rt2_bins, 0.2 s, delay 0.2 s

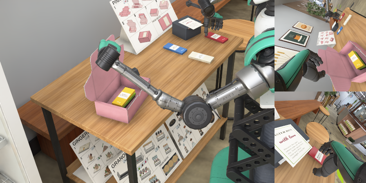R 312 -514 59, 1 0 -100, -40 -92 0, 63, tips 15 8 124, 21 86 125, 4 86 125, -13 86 121, -27 89 109. L 639 189 292, 51 -34 -79, 15 94 -31, 22, tips 15 -28 124, 21 -65 125, 4 -65 125, -12 -67 122, -28 -68 109. Base. Camera 213 1254 1040, 22 -75 -62, -97 -24 -6

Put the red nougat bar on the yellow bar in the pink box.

0 126 125 122 127 128 126 85 128 128 128 128 128 128 128 128 128 128 128 128 128 128 128 128 128 128 128 128 128 196 128 128 128 128 128 128 128 128 128 128 128 128 128 128 128 128 128 128
